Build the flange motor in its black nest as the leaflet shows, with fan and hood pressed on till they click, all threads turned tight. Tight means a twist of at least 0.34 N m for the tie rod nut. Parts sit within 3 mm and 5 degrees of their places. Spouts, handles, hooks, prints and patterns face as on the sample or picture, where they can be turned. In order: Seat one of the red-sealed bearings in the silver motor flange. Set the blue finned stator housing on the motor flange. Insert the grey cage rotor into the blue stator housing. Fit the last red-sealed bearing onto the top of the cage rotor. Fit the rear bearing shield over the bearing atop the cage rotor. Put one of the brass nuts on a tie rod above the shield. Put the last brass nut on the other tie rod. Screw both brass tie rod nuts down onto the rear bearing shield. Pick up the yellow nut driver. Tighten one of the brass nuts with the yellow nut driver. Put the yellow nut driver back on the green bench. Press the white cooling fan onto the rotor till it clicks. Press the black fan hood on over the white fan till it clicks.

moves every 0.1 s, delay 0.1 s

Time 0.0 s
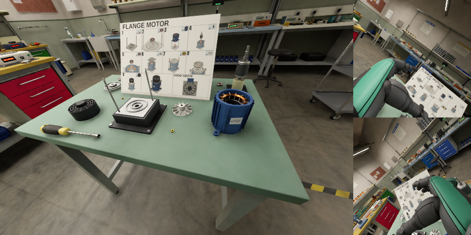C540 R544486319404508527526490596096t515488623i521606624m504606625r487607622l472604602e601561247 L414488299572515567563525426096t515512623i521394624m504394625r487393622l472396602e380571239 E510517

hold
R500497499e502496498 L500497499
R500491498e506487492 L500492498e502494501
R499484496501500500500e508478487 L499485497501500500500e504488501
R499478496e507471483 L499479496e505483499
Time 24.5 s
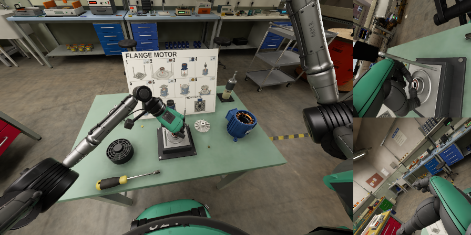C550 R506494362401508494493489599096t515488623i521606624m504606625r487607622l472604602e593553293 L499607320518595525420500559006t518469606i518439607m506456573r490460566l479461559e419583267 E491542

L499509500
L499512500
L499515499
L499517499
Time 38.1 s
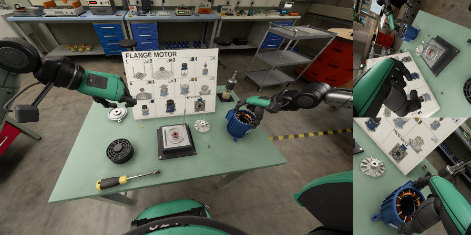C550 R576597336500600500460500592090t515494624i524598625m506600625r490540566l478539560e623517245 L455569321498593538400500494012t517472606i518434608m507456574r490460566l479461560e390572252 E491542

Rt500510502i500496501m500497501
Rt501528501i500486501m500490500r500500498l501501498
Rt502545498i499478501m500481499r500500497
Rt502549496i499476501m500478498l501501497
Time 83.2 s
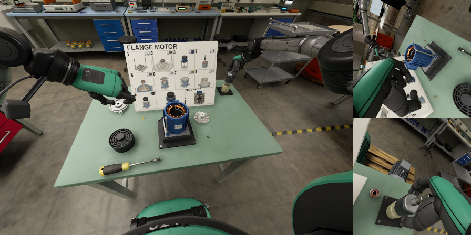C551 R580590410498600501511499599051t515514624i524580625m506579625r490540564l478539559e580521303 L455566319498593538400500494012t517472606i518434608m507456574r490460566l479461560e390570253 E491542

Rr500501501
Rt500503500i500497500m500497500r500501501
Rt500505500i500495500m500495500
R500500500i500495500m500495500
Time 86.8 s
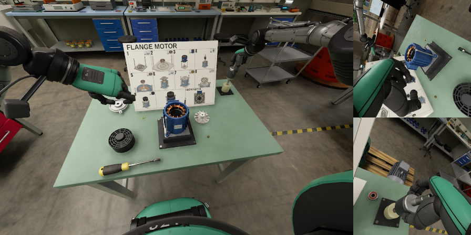C551 R580583409498600501511499599038t515520624i525573625m506573625r490542556l478542551e580516301 L455566319498593538400500494012t517472606i518434608m507456574r490460566l479461560e390570252 E491542

R499479498
R499479497
R495481490500497499500e510487492
R489483481500493499500
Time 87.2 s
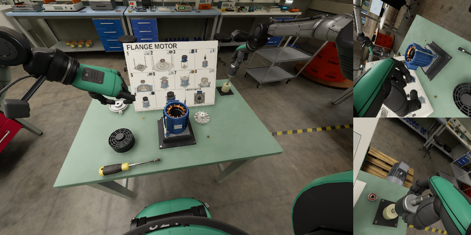C551 R580577409498600501511499599038t515520624i525573625m506573625r490542556l478542551e580514301 L455565319498593538400500494012t517472606i518434608m507456574r490460566l479461560e390570252 E491542

R481483468500489500500
R475480458500485501500
R472478452500483501500
R471478452500483501500
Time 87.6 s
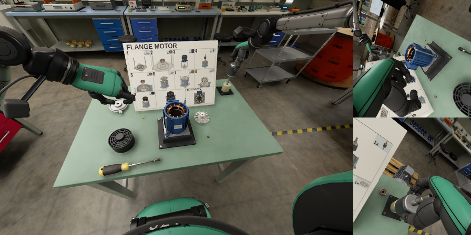C551 R572571395498600501493499600038t515520624i525573625m506573625r490542556l478542551e593501288 L455565319498593538400500494012t517472606i518434608m507456574r490460566l479461560e390570252 E491542

R470478453500483500500
R470479454499482500500t505541484i496478494r500501500
R469478455499482500500
R468478455499482501500e516496477
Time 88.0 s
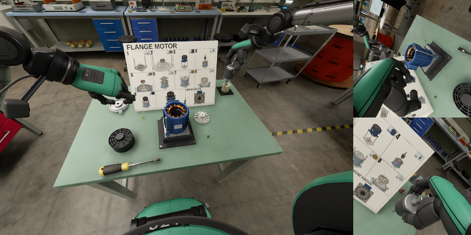C551 R560564376499600501468499595038t516520624i524574625m506573625r490543556l478542551e603498276 L455565319498593538400500494012t517472606i518434608m507456574r490460566l479461560e390570252 E491542

R466476456500482501500
R465476458500483500500
R464476460500483500500
R463476461500482500500
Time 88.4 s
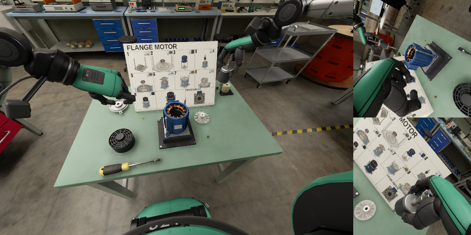C551 R545557359499600501446499584038t517520624i523574626m506573625r490543556l478542551e607497269 L455566320498593538400500494012t517472606i518434608m507456574r490460566l479461560e390570252 E491542

R462476462500482501500
R461477464500483501500
R458480466500483500500
R455483470500482500500
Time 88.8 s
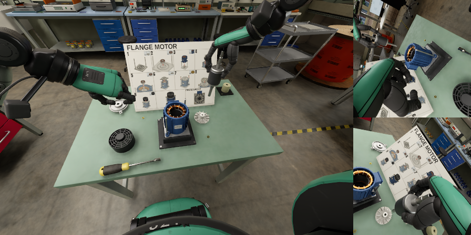C551 R529549343498600501426498567038t517520625i523574626m506573625r490543556l478542551e607495267 L455566319498593538400500494012t517472606i518434608m507456574r490460566l479461560e390570252 E491542

R452489474499482500500
R450493478500483501500
R452495481500484501500t502542483m500480492
R458497484500486501500
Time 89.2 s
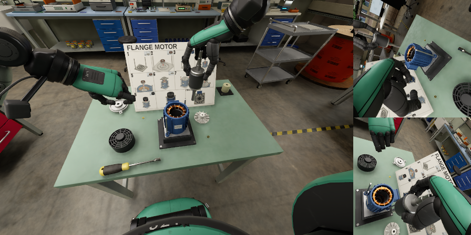C551 R509546333499600501412498547038t517520625i523574626m506573625r490543556l478542551e599490274 L455566319498593538400500494012t517472606i518434608m507456574r490460566l479461560e390570252 E491542

R473504489500491501500
R487510495500496501500
R496513499
R500513499
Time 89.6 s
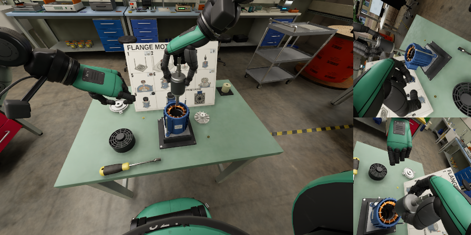C551 R499550330499600501407498536038t516520624i523574626m506573626r490543556l478542551e594490279 L455566319498593538400500494012t517472606i518434608m507456574r490460566l479461560e390570252 E491542

R500506499
R500499499
hold
R500496499
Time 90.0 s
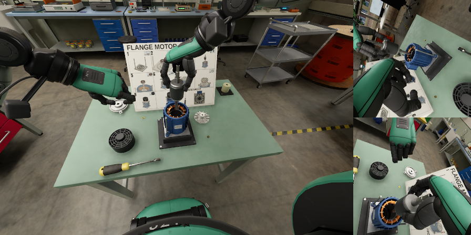C551 R499554329498600501407498536038t516520624i523574626m506573626r490543556l478542551e594491279 L455566319498593538400500494012t517472606i518434608m507456574r490460566l479461560e390570252 E491542

hold
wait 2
R500496500t502541483
hold
hold
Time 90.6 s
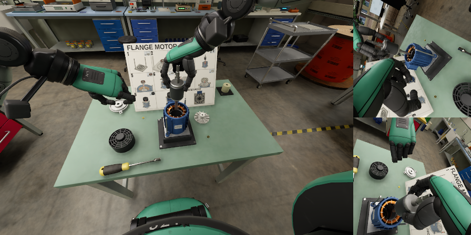C551 R499554330498600501407498536038t515520624i523574626m506573626r490543556l478542551e594491280 L455566319498593538400500494012t517472606i518434608m507456574r490460566l479461560e390570252 E491542

hold
R500502498
R500509497
R500515497499500499500
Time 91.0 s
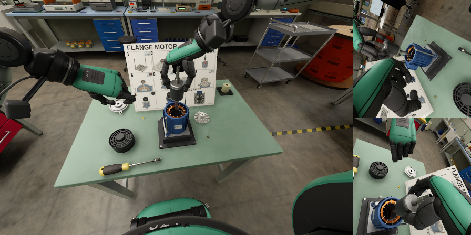C551 R499557330498600501407498536038t515520624i523574626m506573626r490543556l478542551e594491280 L455566319498593538400500494012t517472606i518434608m507456574r490460566l479461560e390570252 E491542

R499517498
R499518498499500500500
R500518499
R500515499
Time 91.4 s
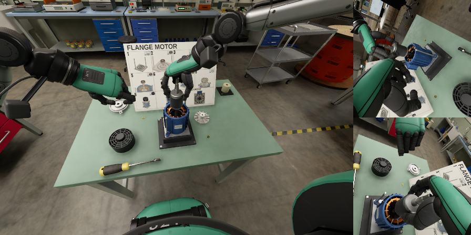C551 R499566329499600499407499536038t515520624i523574626m506573626r490543556l478542551e593493283 L455566319498593538400500494012t517472606i518434608m507456574r490460566l479461560e390570252 E491542

R500511499
R500504499
hold
hold
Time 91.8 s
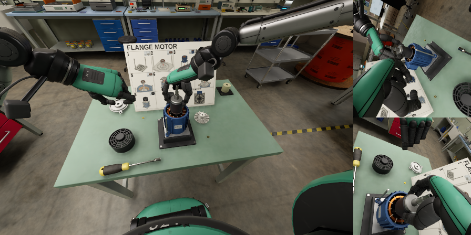C551 R499570329499600499407499536038t515520624i523574626m506573626r490543556l478542551e592494284 L455566319498593538400500494012t517472606i518434608m507456574r490460566l479461560e390570252 E491542

hold
hold
R500501499
R500507499500501500500
R500509498
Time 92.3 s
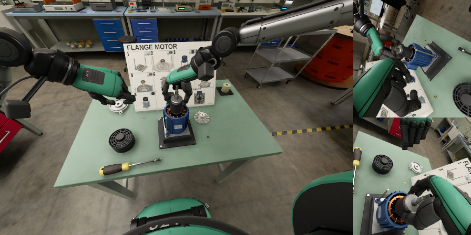C551 R499572329499600499407499536038t515520624i523574626m506573626r490543556l478542551e591494285 L455566319498593538400500494012t517472606i518434608m507456574r490460566l479461560e390570252 E491542

R500507499e501505503
R500505499e502506503
R500505499e500504503
R500505499e499503503
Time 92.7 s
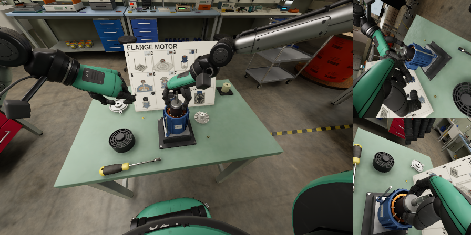C551 R499576329499600499407499537038t515520624i523574626m506573626r490543556l478542551e591495286 L455566319498593538400500494012t517472606i518434608m507456574r490460566l479461560e390570252 E491542

R500505499e500505503
R500504499e501507503
R500506499e502507503
Re500505503
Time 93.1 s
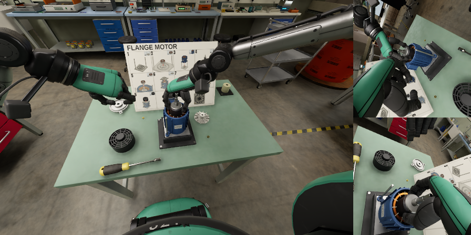C551 R499579330498600499407499537038t515520624i523573626m506573626r490543556l478542551e592498288 L455566320498593538400500494012t517472606i518434608m507456574r490460566l479461560e390570253 E491542

R501504499
hold
hold
R501500499
Rt503532490i498483496m500484495
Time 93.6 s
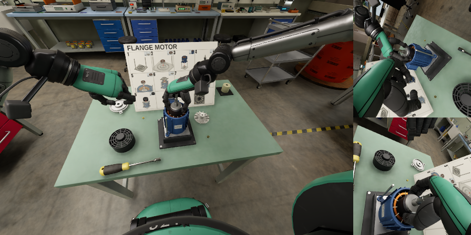C550 R499579330498600499407499537038t514520624i523573626m506573625r490543556l478542551e592498288 L455566320498593538400500494012t517472606i518434608m507456574r490460566l479461560e390571253 E491542

Rt501511498i499494499m500494499
Rt500499500i500501500m500501500
R500500499t500499500m500501500
Rt500499500i500502500m500502500
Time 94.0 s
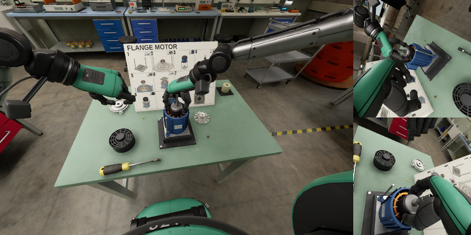C551 R499579329498600499407499537043t514517624i524575626m505575626r490543556l478542551e592498288 L455566320498593538400500494012t517472606i518434608m507456574r490460566l479461560e390571253 E491542

Rt500499500i500502500m500502500
Rt500495500i500506500m500505500r500499501l500499501
Ri500505500r500498504
Rt501498500i500502500m501502500l501498505
Rt501501500i500498500m501499499r500499507l500499504
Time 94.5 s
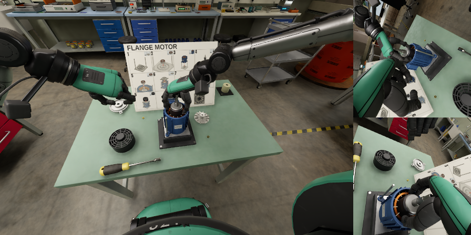C551 R499579329499600499407499537052t514513624i524580626m506580626r490541559l478540553e592498288 L455566320498593538400500494012t517472606i518434608m507456574r490460566l479461560e390571253 E491542

R500498500t501503500i500499500r500499507l501499507
R500491500t501510499i500496499m500495498r500500504l500500504
R500484500t500501500i500499500m500499500r500500502l501499503
R500481500r500500501
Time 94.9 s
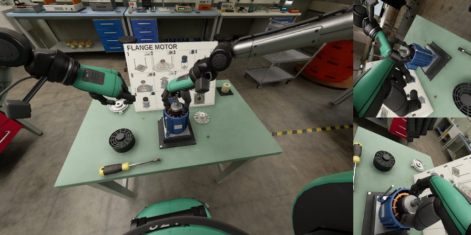C551 R499576329499600499407499537043t516518624i524577625m506577624r490540565l479539559e593498287 L455566320498593538400500494012t517472606i518434608m507456574r490460566l479461560e390571253 E491542

R500481500m500502501l500500501
R500488500
hold
hold
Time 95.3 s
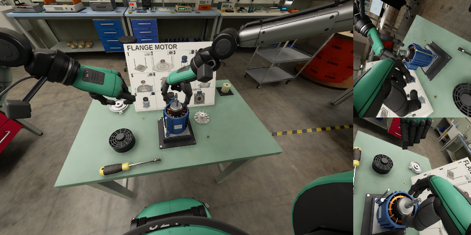C551 R499571329499600499407499537047t515516624i524578626m506578625r490540566l479539560e594497285 L455566320498593538400500494012t517472606i518434608m507456574r490460566l479461560e390571253 E491542

Rt500503500i500497500m500497500
Rt500509500i500491500m500491500
Rt500512500i500488500m500488500
Rt500511500i500488500m500488500
Rt500508500i500494500m500494500
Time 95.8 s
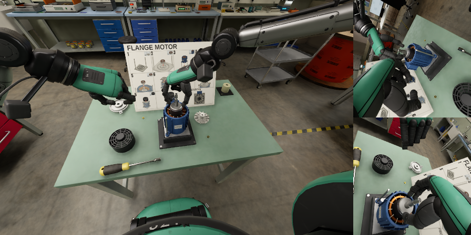C551 R499571329499600499407499537029t515525624i524568626m506569626r490540566l479539560e594497285 L455566320498593538400500494012t517472606i518434608m507456574r490460566l479461560e390571253 E491542

Rt500503500i500496500m500496500
Rt500499500m500499500
Rt500506498i500495498m500495498r500500499l500500499
Rt500501500i500499500m500499500r499500500l501500500
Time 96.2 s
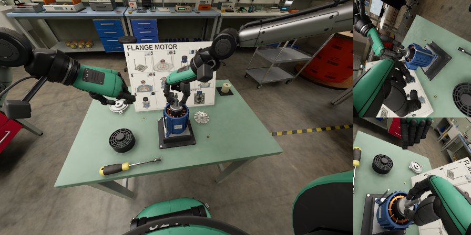C551 R499571329499600499407499537018t515530624i524562625m506563625r490540566l479539559e594497285 L455566320498593538400500494012t517472606i518434608m507456574r490460566l479461560e390570253 E491542

R500503499t500505499i500497499m500497499r500500499
R501507499501500500500t501510497i499495499m500495498r500500497l500500498
R501511499t500499500i500502500m500501500r500500501l500499500
R500512499t499497501r500500501l500500501
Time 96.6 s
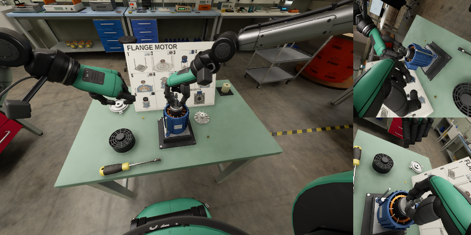C550 R499573329498600500407498537009t516535623i523559625m506560624r490540564l479539558e593497286 L455566320498593538400500494012t517472606i518434608m507456574r490460566l479461560e390571253 E491542

R500516499t499495502m500503502
R501520500t499495502i501504501m500503501
R501522501t500498501i500501500m500500501
R501522501t500504499i500497499m500498499r500500497l500500498
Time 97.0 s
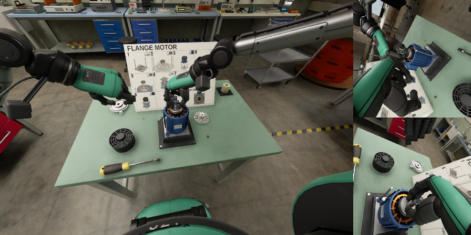C550 R498576330498600500407498537012t515535623i524562625m506561625r490540566l479539560e593498287 L455566320498592538400500494012t517472606i518434608m507456574r490460566l479461560e390571253 E491542

R501521500t501508498i499495499m500495499
R501521500r500500497l501500497
R501520500r500500497l501501497
R501519500r500500497
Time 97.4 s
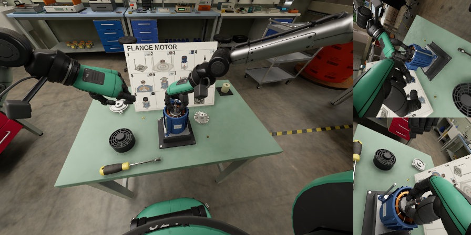C550 R498581330498600500407498537008t517536623i523559624m506560624r490540563l479539557e591499289 L455566320498592538400500494012t517472606i518434608m507456574r490460566l479461560e390571253 E491542

R501515500t499504500i500499500m500498500r500500497l500500498
Rt499501500m500499500r500500497l500500498
Rt499500500i500501500m500501500r500501498l500500498
Rt498498500
R501511500t499499501
